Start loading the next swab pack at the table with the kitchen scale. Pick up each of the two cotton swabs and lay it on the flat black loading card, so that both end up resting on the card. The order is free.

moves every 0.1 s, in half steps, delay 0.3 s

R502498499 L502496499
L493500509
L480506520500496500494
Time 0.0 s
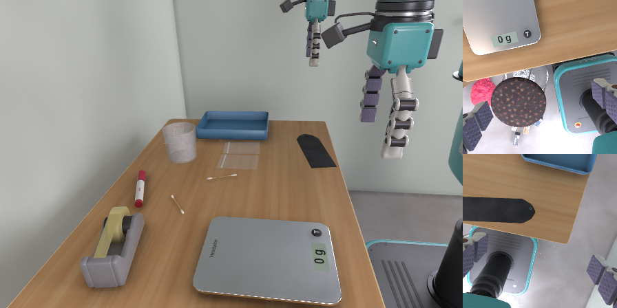C528 R558547474500600500514500599116e647434460 L556552357500600500514500599116e641432366

L457516540500494500500
L438522556500490500487
L422528570500490500500
L415532579500488500485
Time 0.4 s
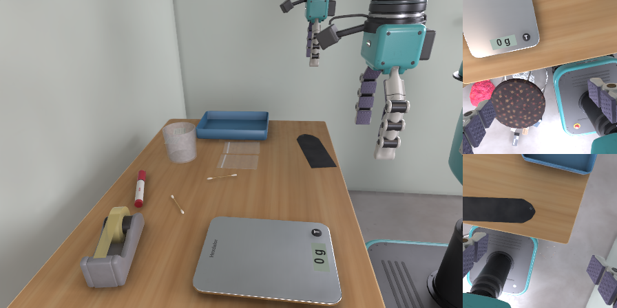C528 R558548473500600500514500599116e647434460 L552553360500600500512500599110e637433366

R503496501 L410534583501488502500
L408534584501486502486
L408534584501488502500
L408534584501488502486
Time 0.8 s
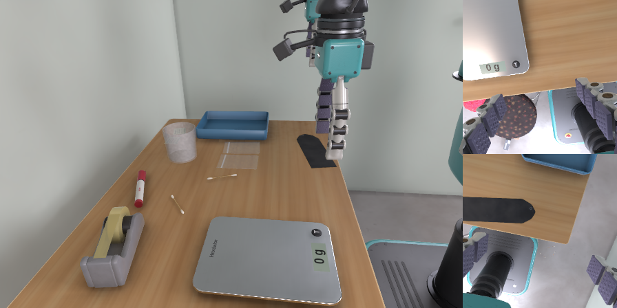C528 R558548473500600500514500599116e647434460 L539559371501600499507501600086e626437368

L408534584501488502500
L410534583503486501482
L408534584503486501500
L407534582501486502500
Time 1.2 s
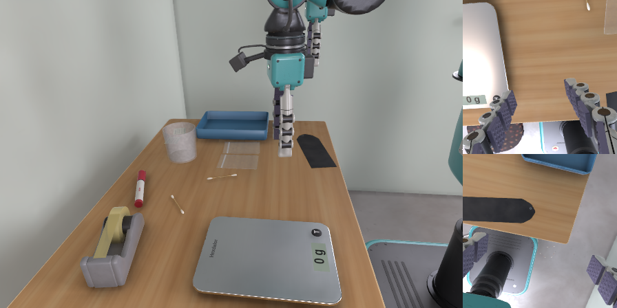C528 R558547474500600500514500599116e648434460 L523565386501600499499501600062e610446374

L409536582501488502500
L413540580501488502500
L423548568501488502500
L440554555501490502500
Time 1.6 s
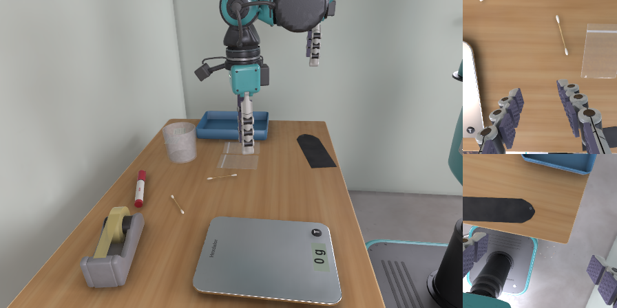C528 R558547474500600500514500599116e648434460 L506572401501600499490501600046e597458381

L460552535501492504500
L479544519501494504500
L491530505
hold
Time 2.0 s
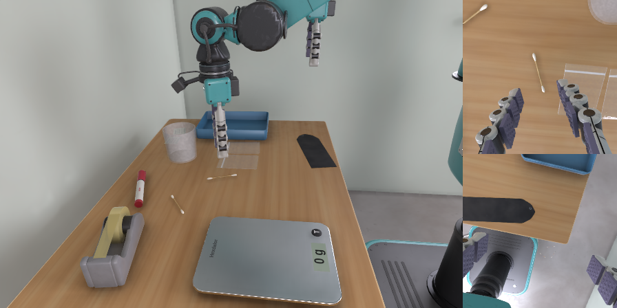C528 R558548474500600500514500599116e648434460 L492583414501600499483501599046e585478389

hold
hold
hold
L502496499
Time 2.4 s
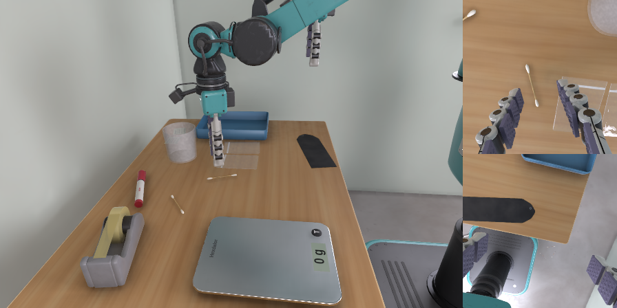C528 R558547474500600500514500599116e648434460 L491587415500600500481500598046e584481389

hold
L504492499
hold
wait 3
L508514493500500500485
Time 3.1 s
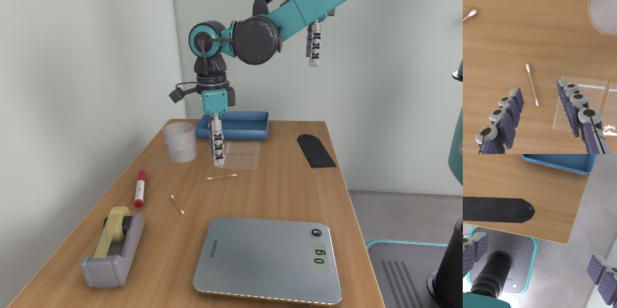C528 R558547474500600500514500599116e648434460 L491586415500600500481500598046e584480389

L512532487500500500468
L515546484
L514550486500498500500
L509542490
L505530496
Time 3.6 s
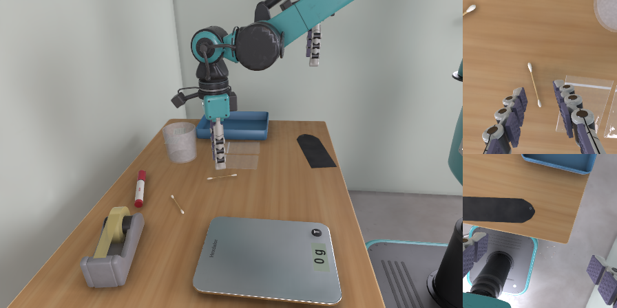C528 R558547474500600500514500599116e648434460 L492590413500600500481500598025e584481389

L503516497
L502510499
hold
L502504499500500500493
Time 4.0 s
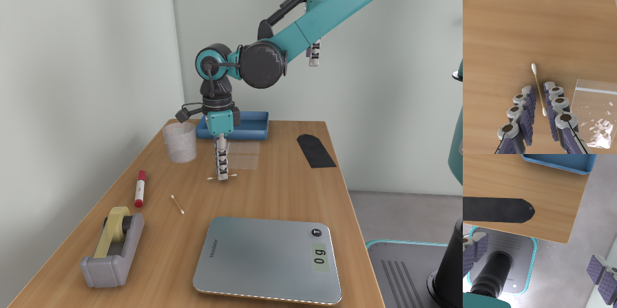C528 R558547474500600500514500599116e648434460 L493597412500600500480500598014e582484389

L502504499500500500493
L502504499500500500493
hold
hold
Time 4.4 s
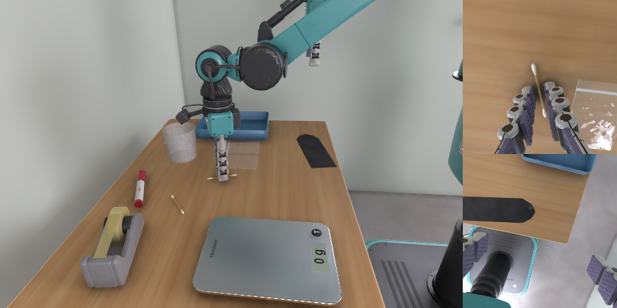C528 R558547474500600500514500599116e648434460 L493598412500600500480500598014e582485389

L502502499500500500495
hold
hold
L502496499
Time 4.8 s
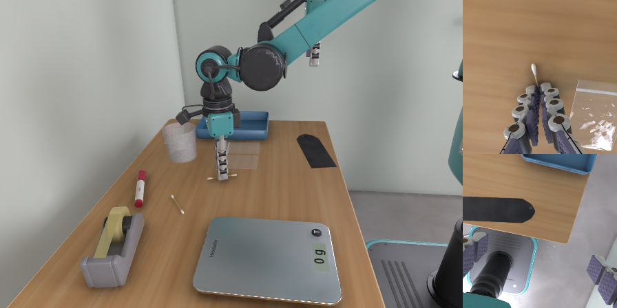C528 R558547474500600500514500599116e648434460 L494598412500600500480500598002e582485389

L502488499
L502474499
L502458499
L502458499
hold
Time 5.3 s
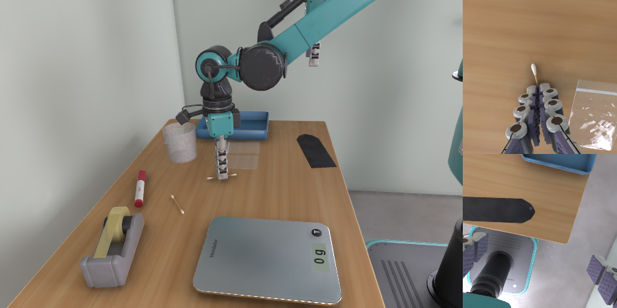C528 R558548474500600500514500599116e648434460 L493598412500600500480500598001e582485389

hold
hold
hold
L502496499
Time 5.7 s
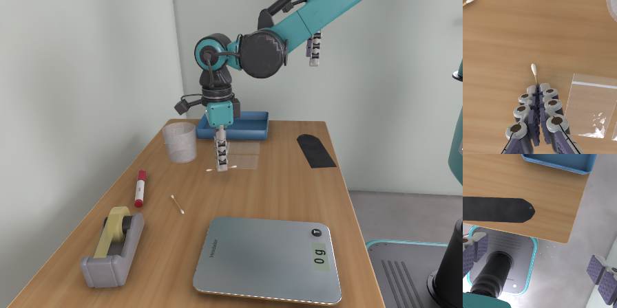C528 R558547474500600500514500599116e648434460 L494592412500600500480500598001e583481388

L510490503500508500500
L524482508500520500500
L542474516500532500500
L557472521500540500500
L564476523500544500500
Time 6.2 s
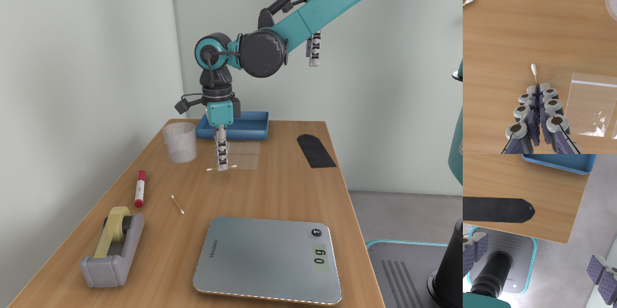C528 R558548474500600500514500599116e648434460 L494592412500600500483500599001e584481388

L567482524500546500500
L568488526499546498500
L569490525499548498500
L569492525499548498500
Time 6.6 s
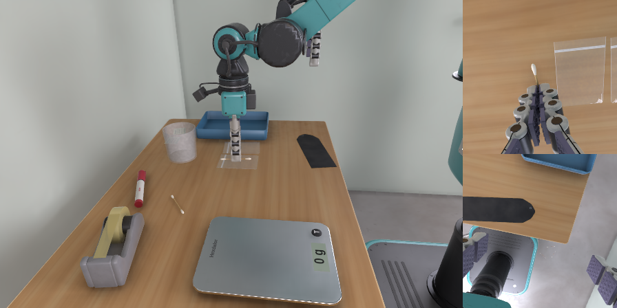C528 R558547474500600500514500599116e648434460 L504588416499600500507500600001e589472389

L569494525500546500500
L569496525500546500500
L569496525501546497500
L569498523501546497500
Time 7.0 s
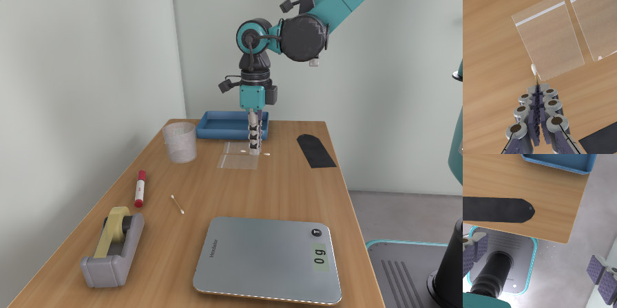C528 R558547474500600500514500599116e648434460 L517586421499600500539501592001e596464392

L569498523499546498500
L569498525500546500500
L569496525500548500500
L569496525500548500500
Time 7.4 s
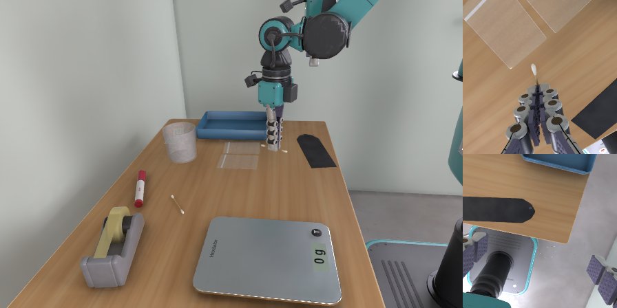C528 R558547474500600500514500599116e648434460 L528586425500600500561500579001e600460394

L569498525499546498500
L568500526499546498500
L568504526501546497500
L567510524502546499500
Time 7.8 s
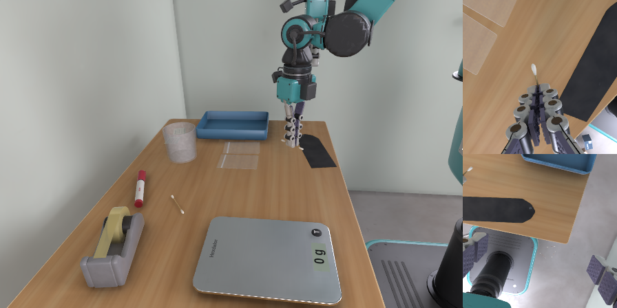C528 R558547474500600500514500599116e648434460 L540586429499600500581501558001e605456396

L566516522502546499500
L559524520500546500500
L549534518500544500500
L535538513499536498500
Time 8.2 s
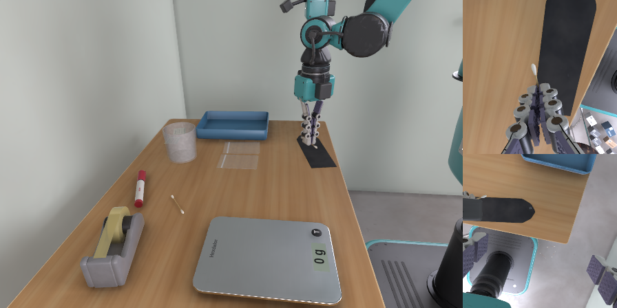C528 R558548474500600500514500599116e647434460 L552588434500600500594500533001e609454399

L519532506499526498500
L509524501500516500500
L504514499
L502508499500502500510
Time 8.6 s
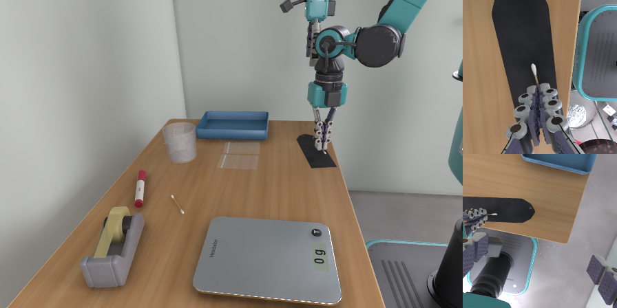C528 R558547474500600500514500599116e647434460 L560594437500600500600500508001e610455403

L502502499500500500503
hold
hold
hold
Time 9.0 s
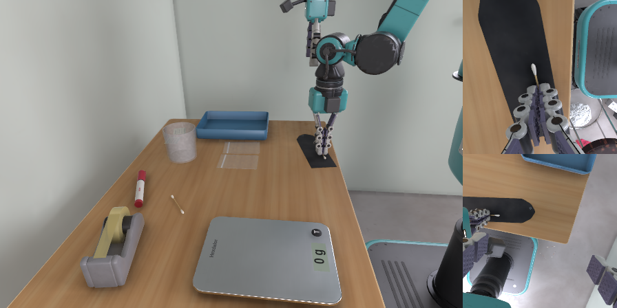C528 R558547474500600500514500599116e647434460 L560598437500600500600500503001e608458405

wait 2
L499482498
L493464494502498499500
L472448483503494501500
L447442469504490500509
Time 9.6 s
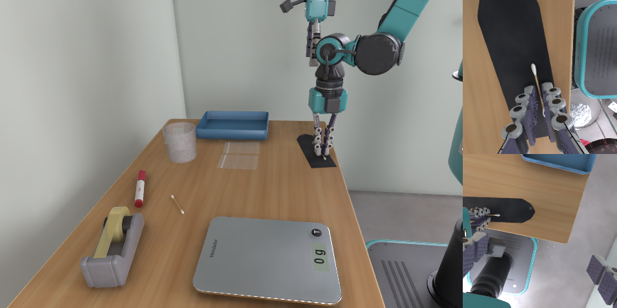C528 R558548474500600500514500599116e647434460 L561598437500600500600500503008e608458405

L420452451505486502500
L398468440507484502516
L387482434505484502500
L382492431505484502510
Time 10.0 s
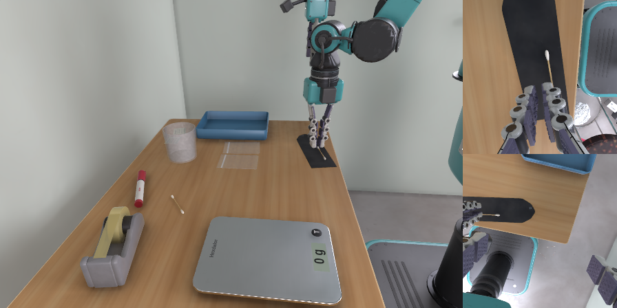C528 R558547474500600500514500599116e647434460 L554589434500600501600500507008e610454400

L384496431506482504500
L384496431506482504500
L384496431506482504500
L383496433506484504500
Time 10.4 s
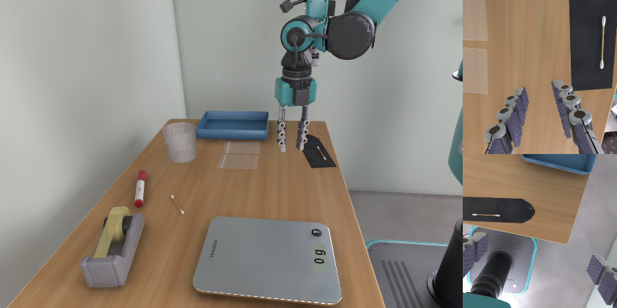C528 R558548474500600500514500599116e647434460 L534586423499600505598500517034e604455393

L383498433506484504500
L383498433506482504500
L384498431506482504500
L384498431506482504500
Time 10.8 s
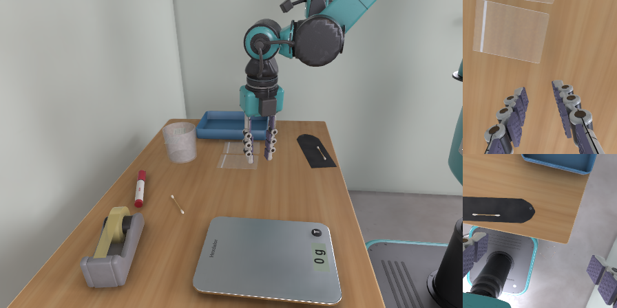C528 R558547474500600500514500599116e648434460 L513586411497600509596500528034e596462386

L385500433506482504500
L388502436505484502500
L399506442505484502500
L414510449505486502500
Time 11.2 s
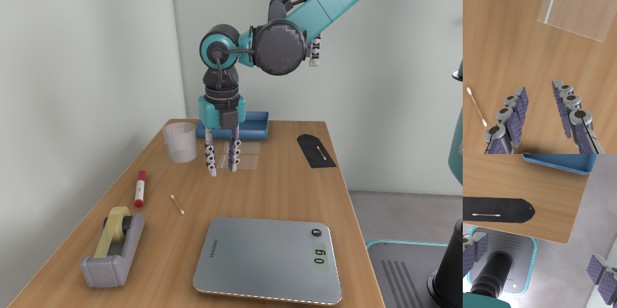C528 R558547474500600500514500599116e648434460 L490586397495599512592500539034e585475377

L436514462504490505500
L457512476501494504500
L477508490501496504500
hold
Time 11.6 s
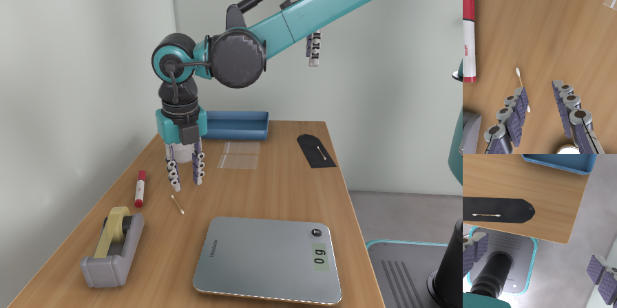C528 R558547474500600500514500599116e648434460 L475588388494599515589499546034e579487373

L500498500
hold
hold
L501510502500500500489
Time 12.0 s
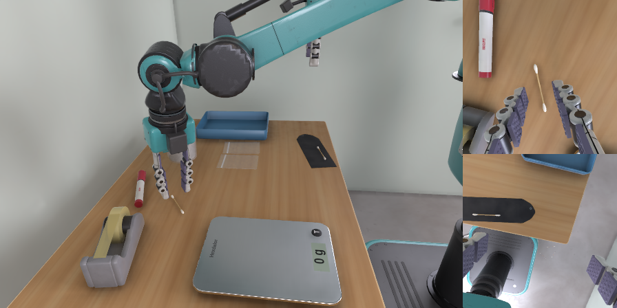C528 R558547474500600500514500599116e648434460 L470590386492598515588500548034e576494372

L499524503500500500480
L500532504
L501530502
L503522501
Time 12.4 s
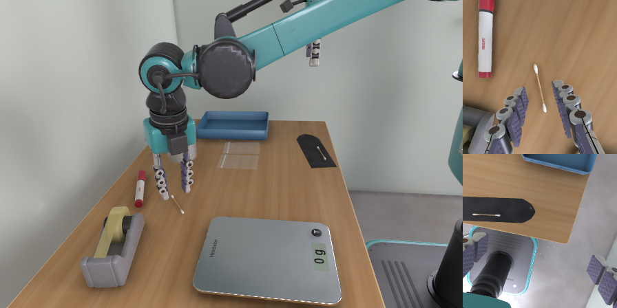C528 R558547474500600500514500599116e648434460 L470591386492598515587500548032e576494371

L502516499
L500508500
L500504500
L503502501500500500493
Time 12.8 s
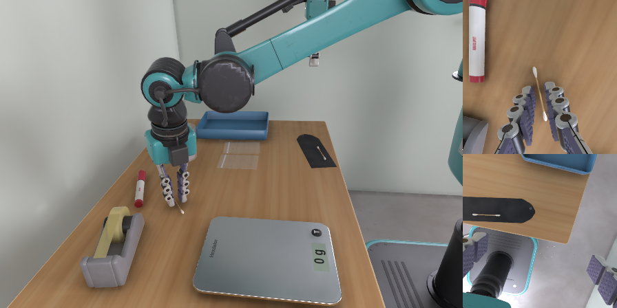C528 R558547474500600500514500599116e648434460 L470597386492598515587500548014e575498372

L503502501500500500493
L503502501500500500493
L503500501500500500493
hold
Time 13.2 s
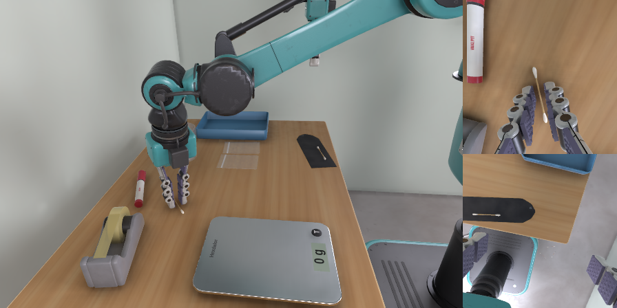C528 R558547474500600500514500599116e648434460 L470598386492598515587500548007e575500372

L500490500
L500480500
L502466499
L504456500
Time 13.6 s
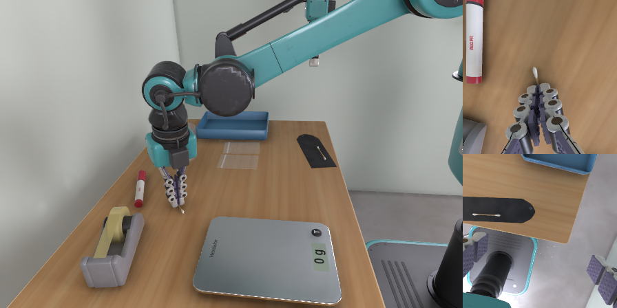C528 R558548474500600500514500599116e648434460 L470598386492598515587500548001e575499372

L503464501
hold
hold
hold
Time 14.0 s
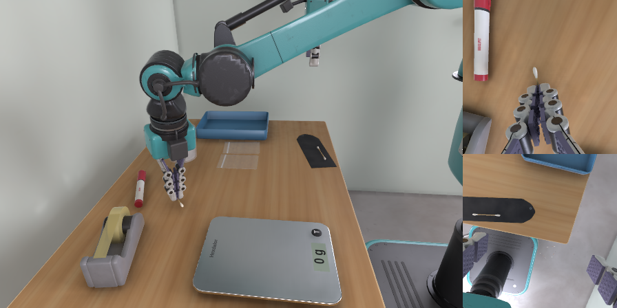C528 R558547474500600500514500599116e648434460 L470592386492598515587500548001e576496372

hold
L518486508500504500500
L535478519500506500500
L563472536500510500500
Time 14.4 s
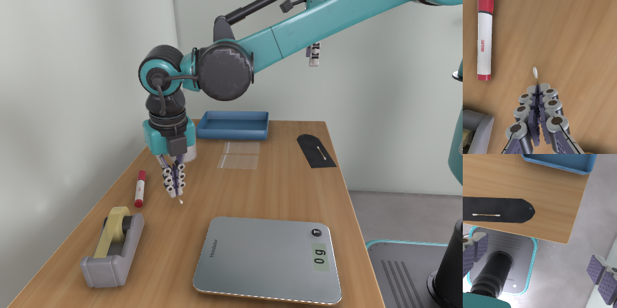C528 R558547474500600500514500599116e648434460 L470591386492598515587500548001e576496372

L583472550500512500500
L602478560500516500500
L611484567499518498500
L614490568499518498500
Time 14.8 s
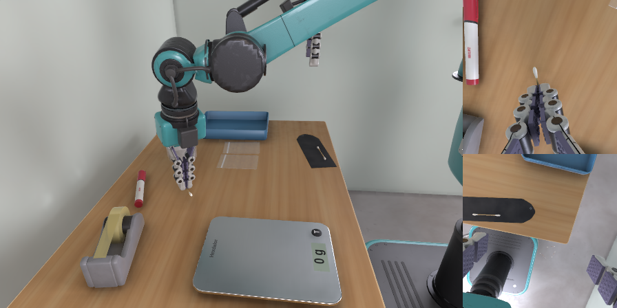C528 R558547474500600500514500599116e648434460 L477588390492598516589500545001e578488373

L614494570499518498500
L616498569499518498500
L616498569501518497500
L616498569501518497500
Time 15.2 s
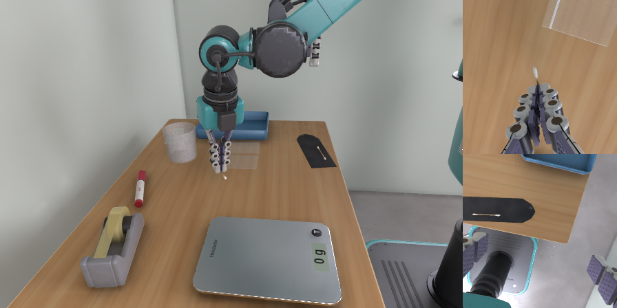C528 R558547474500600500514500599116e648434460 L496586402493598516594501535001e587472378

L616496569501516497500
L616496569499516498500
L616498569499518498500
L614500570499518498500
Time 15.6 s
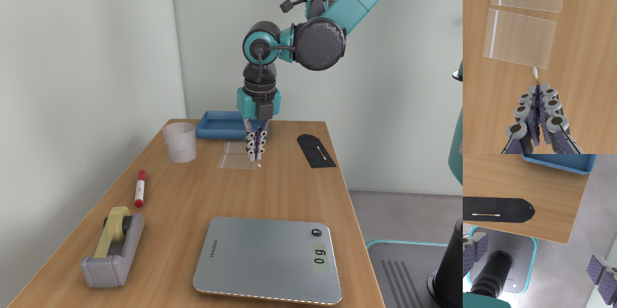C528 R558547474500600500514500599116e648434460 L516586414495598517597501525001e595462384

L614502568501518497500
L606512565502516499500
L597522557502516499500
L572534543502514499500
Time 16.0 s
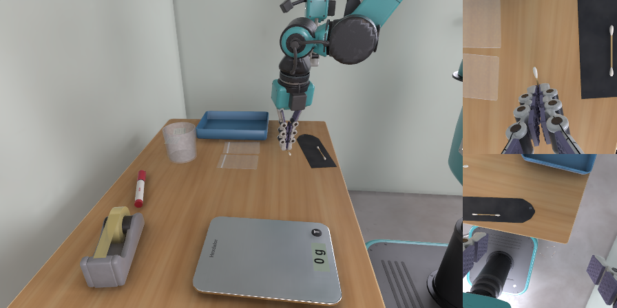C528 R558547474500600500514500599116e648434460 L536587427497599516599501515001e603455390

L549538528499510498500
L527536513499506498500
L513528506499504498500
L504518500
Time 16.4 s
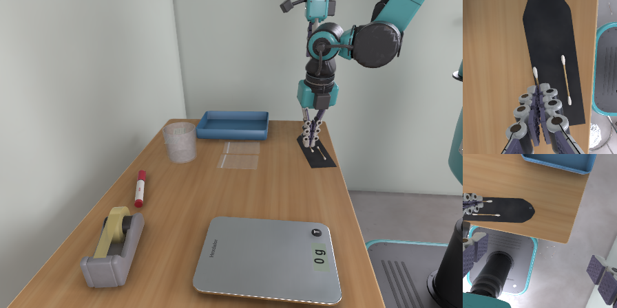C528 R558547474500600500514500599116e647434460 L552591436498598517600501506001e607454396

L502510499500502500510
L502504499500500500503
hold
hold
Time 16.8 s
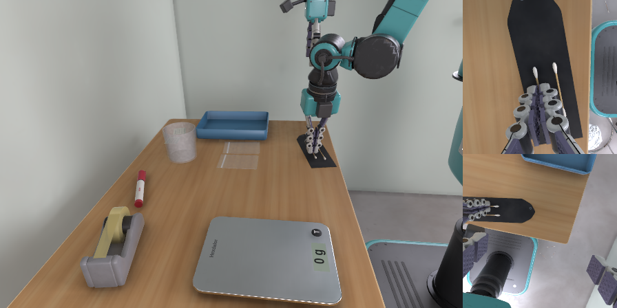C528 R558548474500600500514500599116e647434460 L554597438500599517600500503001e604458399

hold
L499496498
hold
hold
hold
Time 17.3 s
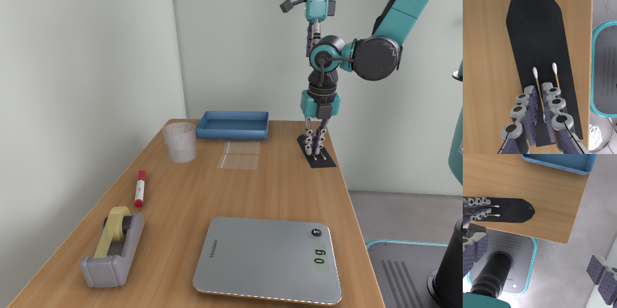C528 R558548474500600500514500599116e647434460 L554597438500599517600500503008e604458399

L502482499
L505464496500500500534
L512436487
L519414478501500502540
L527406470501500502540
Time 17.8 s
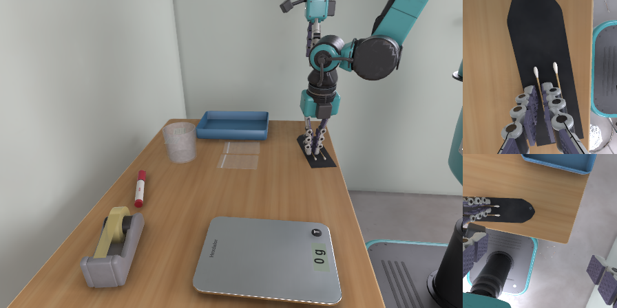C528 R558548474500600500514500599116e647434460 L554597438500599517600500504008e605458399

L530412467501500502540
L527430470500500500535
L519450478
L512472487
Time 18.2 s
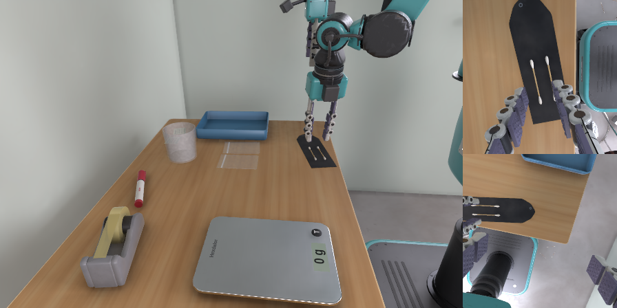C528 R558548474500600500514500599116e647434460 L557584435499599517600500503045e614448394

hold
hold
hold
hold
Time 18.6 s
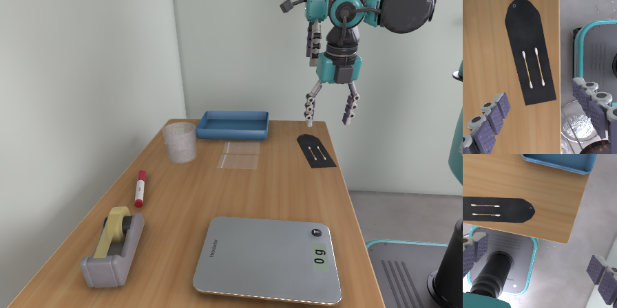C528 R558547474500600500514500599116e647434460 L561574430499599517600500503080e622441388

hold
hold
hold
hold
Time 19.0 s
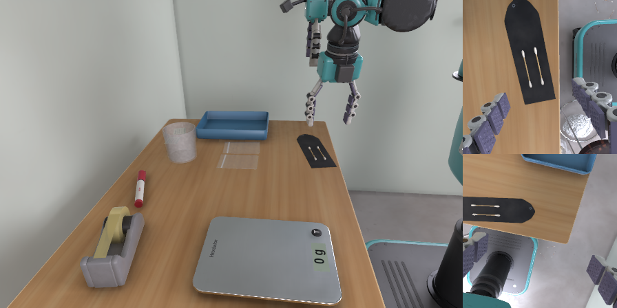C528 R558548474500600500514500599116e647434460 L561574430499599517600500503080e622441388

hold
hold
hold
hold
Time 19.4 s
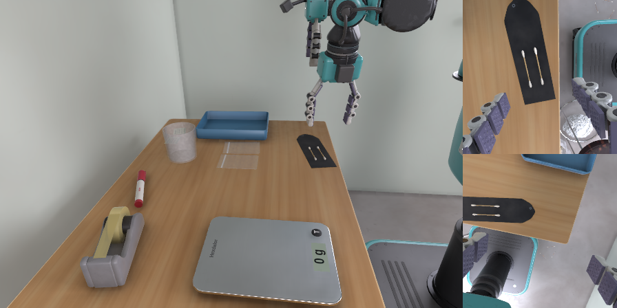C528 R558547474500600500514500599116e647434460 L561574430499599517600500503080e622441388

done
